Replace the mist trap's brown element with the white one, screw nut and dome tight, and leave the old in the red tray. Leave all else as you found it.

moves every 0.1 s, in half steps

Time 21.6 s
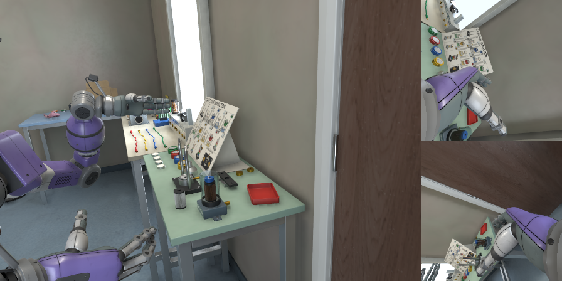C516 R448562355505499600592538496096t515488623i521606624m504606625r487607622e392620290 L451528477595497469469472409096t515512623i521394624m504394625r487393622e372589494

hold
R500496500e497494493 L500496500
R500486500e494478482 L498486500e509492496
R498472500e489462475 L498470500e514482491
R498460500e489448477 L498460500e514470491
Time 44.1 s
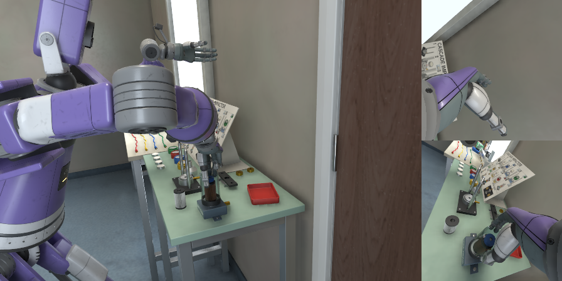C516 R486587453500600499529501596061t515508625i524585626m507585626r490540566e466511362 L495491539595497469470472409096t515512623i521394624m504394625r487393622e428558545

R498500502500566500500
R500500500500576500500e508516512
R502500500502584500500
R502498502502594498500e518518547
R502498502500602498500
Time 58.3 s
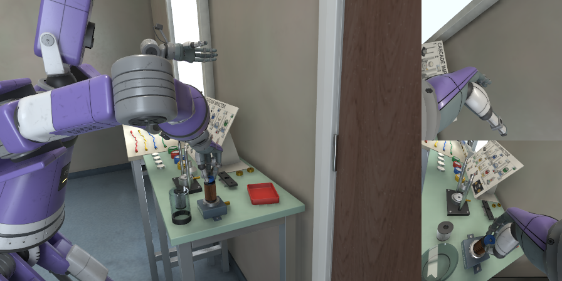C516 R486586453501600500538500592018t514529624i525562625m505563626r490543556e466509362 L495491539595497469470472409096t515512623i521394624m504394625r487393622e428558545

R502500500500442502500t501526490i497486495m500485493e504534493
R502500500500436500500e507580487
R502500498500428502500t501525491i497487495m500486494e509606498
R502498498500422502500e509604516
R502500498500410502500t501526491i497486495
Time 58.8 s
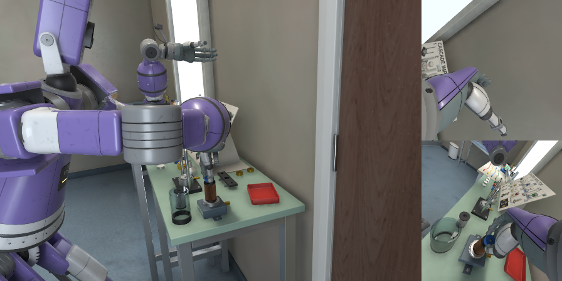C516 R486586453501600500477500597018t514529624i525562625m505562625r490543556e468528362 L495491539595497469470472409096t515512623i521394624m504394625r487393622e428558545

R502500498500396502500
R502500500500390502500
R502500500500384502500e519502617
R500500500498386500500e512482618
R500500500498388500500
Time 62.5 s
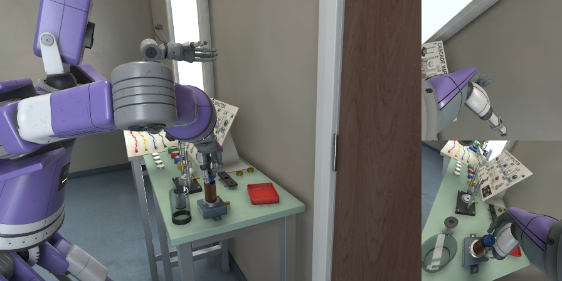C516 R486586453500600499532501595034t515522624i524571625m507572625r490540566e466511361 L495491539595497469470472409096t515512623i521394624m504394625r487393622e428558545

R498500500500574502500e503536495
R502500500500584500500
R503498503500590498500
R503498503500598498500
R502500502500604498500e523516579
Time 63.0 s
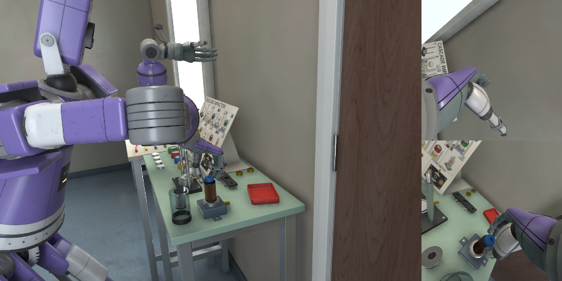C516 R486586453499600500591501541034t515522624i524571625m507572625r490540566e469520366 L495491539595497469470472409096t515512623i521394624m504394625r487393622e429558546

R502500500500606498500
R502500500498604500500e516514594
R500500500498604502500
R498500502498604502500e503498595
R498504500498604502500e497478594
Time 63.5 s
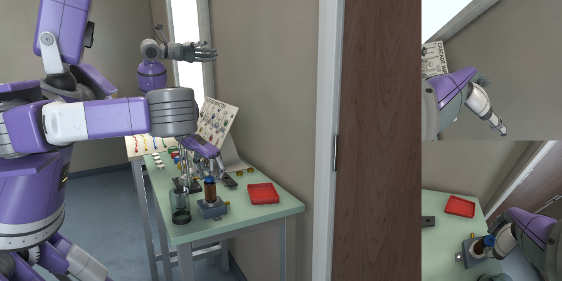C516 R486586453499600501590501457034t515522624i524571625m507572625r490540566e472523390 L495491539595497469470472409096t515512623i521394624m504394625r487393622e428558545

R500500500498604500500
R500500500498604500500
R498500500498578500500e494522546
R498500500498534500500
hold
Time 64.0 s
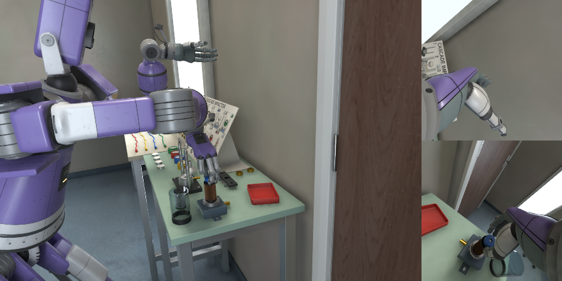C516 R486586453500600500537499407034t515522624i524571625m507572625r490540566e471525405 L495491539595497469470472409096t515512623i521394624m504394625r487393622e428558545

hold
hold
Rt500505500i500494500m500495500
Rt500511500i500489500m500489500
Rt500506499i499497499m500498499
R500500500500496500500t501515496i499494498m499494498r500500497
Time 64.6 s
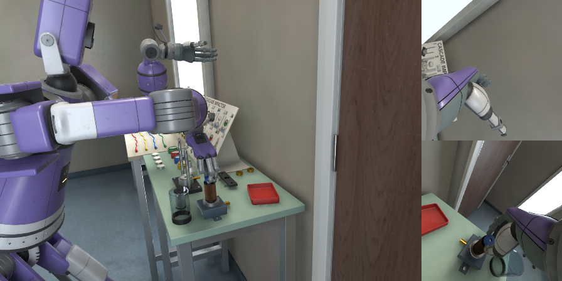C516 R486586453500600500537500407022t515527624i524565625m507565625r490540566e471525405 L495491539595497469470472409096t515512623i521394624m504394625r487393622e428558545

R500500500500484500500t502525491i498490496m499491496
R502500498500468500500t503526490i498487496m499489496r500500497
R502500498500436500500t502526491i498486496m500489496r500500497e506492464
R502498498500406500500m500489496
R502498498500392500500t502526490r500500497
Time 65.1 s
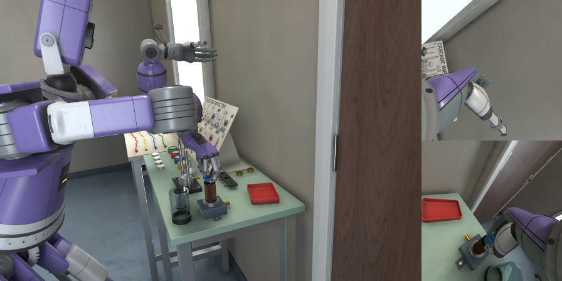C516 R486586453500600500575500434019t515530624i523564625m506564624r490540561e472522397 L495491539595497469469472409096t515512623i521394624m504394625r487393622e429558546

R502500498500388500500r500501497
R502500498500386500500
R502498498502384500500r500501498e487476393
R502500498502388500500
R502500500500388500500r500501498e477484409
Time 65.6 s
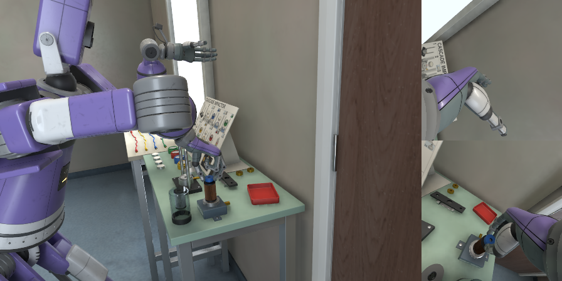C516 R486586453500600500595500531019t515530624i524564625m506563624r490542557e470517373 L495490539595497469469472409096t515512623i521394624m504394625r487393622e428558545

R500500500500394500500
R500500498502400502500e479476446
R500500500502412502500
R502500500502428500500
R502500500502436500500
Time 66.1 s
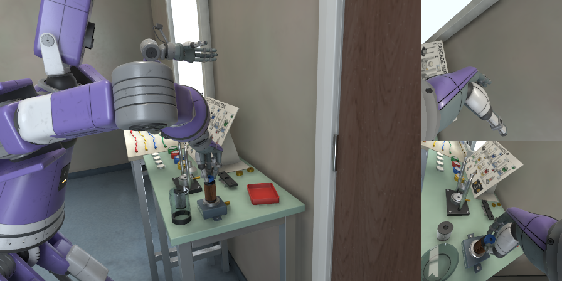C516 R486586453500600499545501590019t515530624i524564625m506564624r490542556e466511361 L495491539595497469470472409096t515512623i521394624m504394625r487393622e429558545

R502500500500436500500e504530499
R502500502500430498500e507574495
R502500502500424500500e508602502
R502500500500418500500
R500500500500406500500t500526490m500489495r500501500
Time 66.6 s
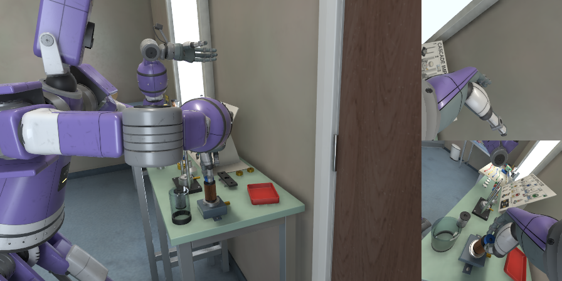C516 R486586453500600500475500597019t516530624i524564625m506564624r490542556e468527363 L495491539595497469470472409096t515512623i521394624m504394625r487393622e428558545

R500500500500392500500
R500500502500386502500
R500500502498386500500e517504615
R500500502498386500500e509484617
R498500500498386500500
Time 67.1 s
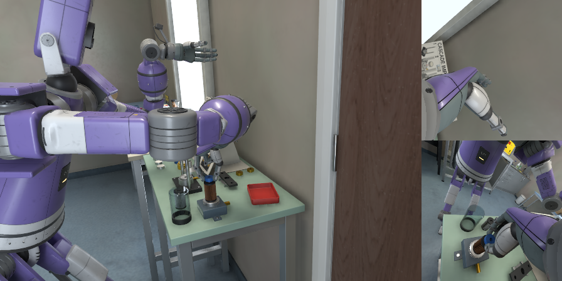C516 R486586453500600501408500539019t515530624i524564625m506564624r490543556e472532389 L495491539595497469470472409096t515512623i521394624m504394625r487393622e429558546

R498500500498386500500e493484605
R498500500496388499500
R498498500497386497500
R498498500497396497500e489476549
R498498500496436499500
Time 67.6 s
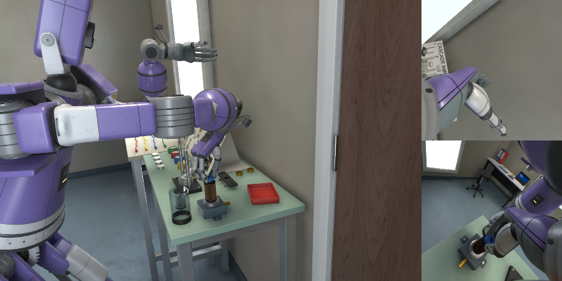C516 R486585453500600501425500434019t515530624i524564625m506564624r490543556e469527410 L495491539595497469470472409096t515512623i521394624m504394625r487393622e428558545

R498500498498478500500
hold
hold
Rt500519494i499491497m500492497
Rt500506498i500497499m500498499
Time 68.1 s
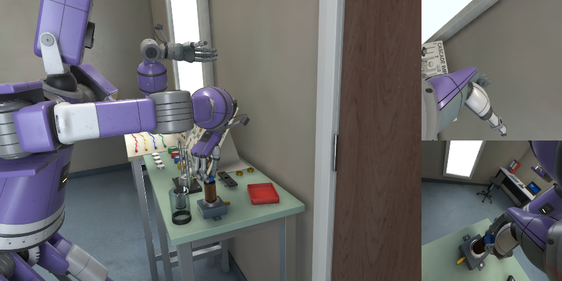C516 R486586453499600501431500427019t515530624i524564625m506564624r490543556e469526410 L495491539595497469470472409096t515512623i521394624m504394625r487393622e428558545

Rt500499500i500501500m500501500
R500498500498504500500t500499500i500502500m500502500
R500498500498514500500t500499500i500502500m500502500
R500500500498528500500t500499500i500503500m500502500
R500500498500558498500t500495500i500505500m500505500r500499502e507506477
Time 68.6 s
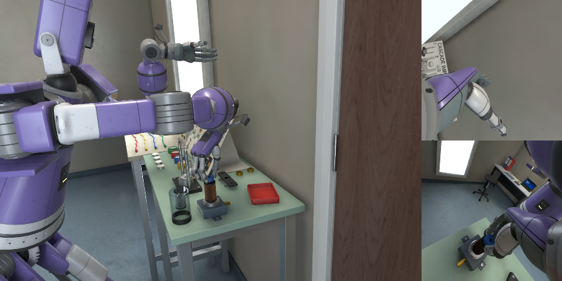C516 R486585453500600500426500432024t515526624i524566625m506566624r490543556e469527410 L495491539595497469470472409096t515512623i521394624m504394625r487393622e428558545

R500500498500588498500t500495500m500504501r500499505
R500500498500602500500t500497500m500503501r500499505e512512437
R500502498500604502500r500499505
R500500500502606500500m500501500r500499505e509506406
R500500500502606500500r500499504
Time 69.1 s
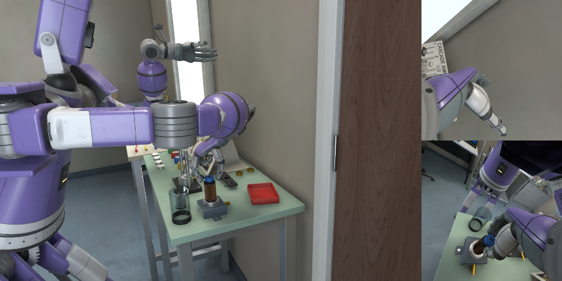C516 R486586453500600500402500519033t515522624i524571625m506571625r490541563e472530392 L495491539595497469469472409096t515512623i521394624m504394625r487393622e428558545

R500498498502602500500
R500500498502604500500r500499501e489494395
R500500500500604500500
R500500500500606500500e479470411
R498498500502596498500
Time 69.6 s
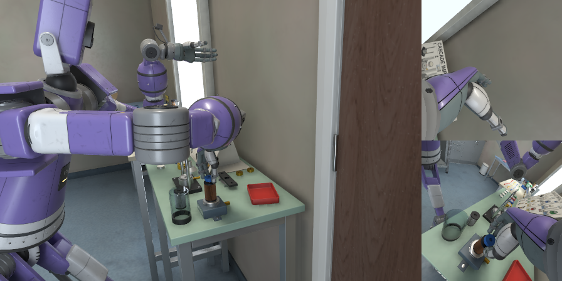C516 R486586453500600499460501591034t515522624i524571625m506571625r490540566e469527367 L495491539595497469469472409096t515512623i521394624m504394625r487393622e428558545

R498498500502584498500e483438455
R500500500502576500500
R500500500502568500500e490424498
R498500500500564500500e493454503
R496500501500562502500e498504491
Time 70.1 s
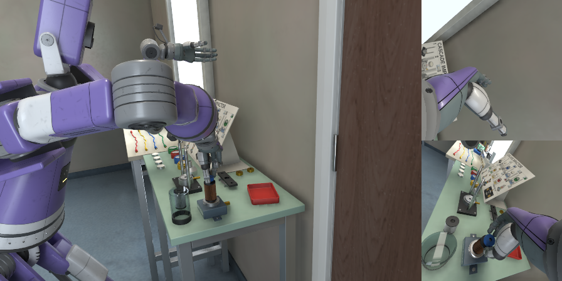C516 R486585453500600499527501596034t515522624i524571625m506571625r490540566e466511361 L495491539595497469470472409096t515512623i521394624m504394625r487393622e428558545

R498502502500572500500e504556491
R502500500500584498500
R504498501500598498500
R503498503500604498500
R502498502500604498500
